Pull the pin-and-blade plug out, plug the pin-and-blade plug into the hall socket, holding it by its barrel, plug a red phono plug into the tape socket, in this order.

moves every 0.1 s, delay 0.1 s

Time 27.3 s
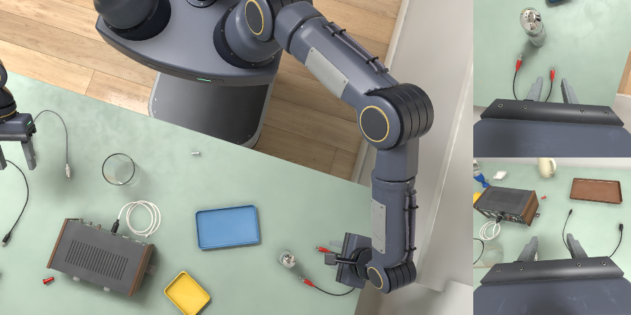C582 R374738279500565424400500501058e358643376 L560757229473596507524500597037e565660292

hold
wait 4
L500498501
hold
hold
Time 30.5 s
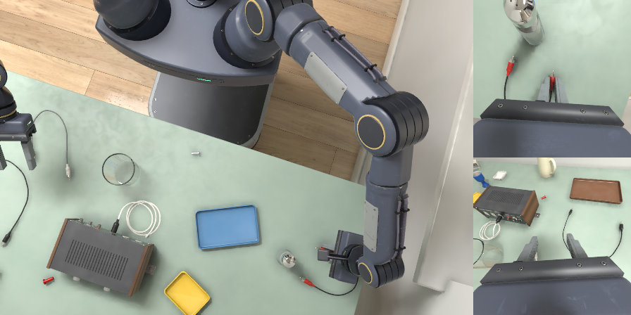C582 R374738279500565424400500501058e358643376 L559765230473596507524500597010e565663290

L501492501
hold
hold
hold
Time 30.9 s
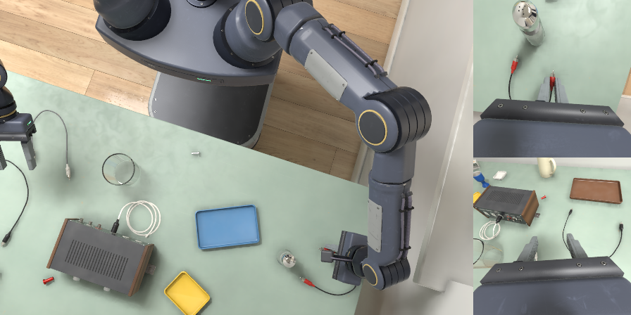C582 R374738279500565424400500501058e358644376 L559762230473596507524500597010e565662291

L499494501498499500500
L498487502496497500500
L497474503494494500500e505476517
L495464503491491501500
L494454504489488502500
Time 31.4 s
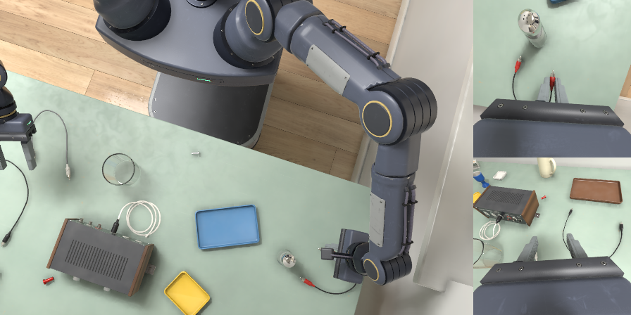C582 R374738279500565424400500501058e358643376 L558757230473596501520505598010e566656294

L492448505487487502500
L492445505486486502500
L492444504486486502500
L492444504486486502500
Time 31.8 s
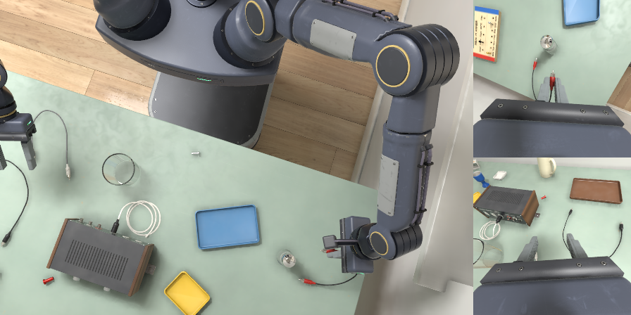C582 R374738279500565424400500501058e358644376 L555733232473593475498525597010e564634314

L491446505486486501500
L490448505486486501500
L488452506486486502500
L486458506486486502500
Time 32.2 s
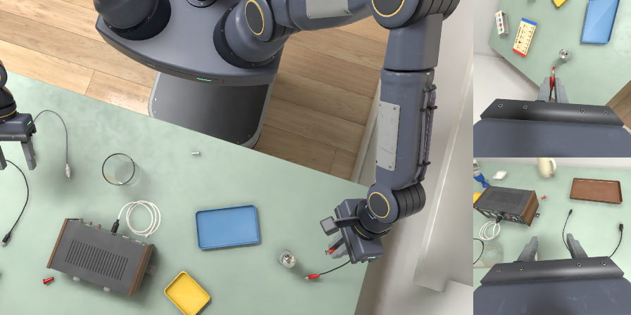C582 R373738279500565424400500501058e358644376 L551712233479585452479544587010e557622331

L483461507486486502500
L477463509491489505500
L470463512497491509500
L462469515502494513500
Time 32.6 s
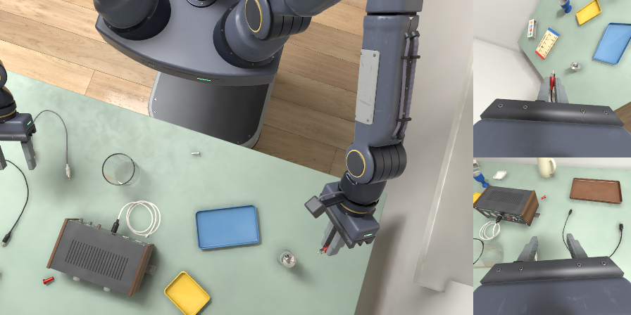C582 R373738279500565424400500501058e358644376 L543695237485575436461555574010e552616346

L454477517505496515500
L449485517507497516500
L448492517507497516500
L445495517507497517500
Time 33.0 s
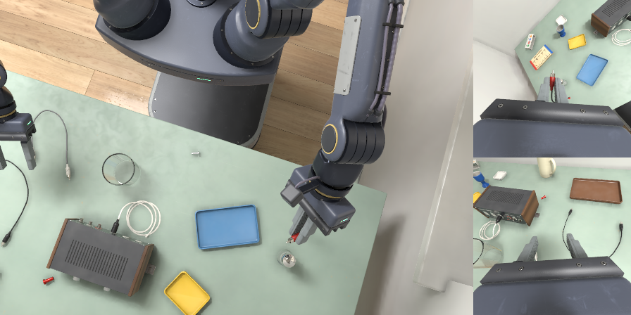C582 R373738279500565424400500501058e358644375 L526687242475575439448542574010e550615351

L445496516507497516500
L445496514508497514500
L444497512509497511500
L443498511509497510500
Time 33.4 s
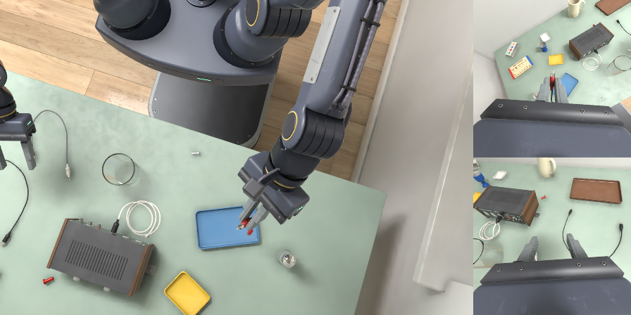C582 R373738279500565424400500501058e358644375 L500685249460575447436519575010e551615348

L443499509509496510500
L444503508509496510500
L446507507509496510500
L455512506508497509500
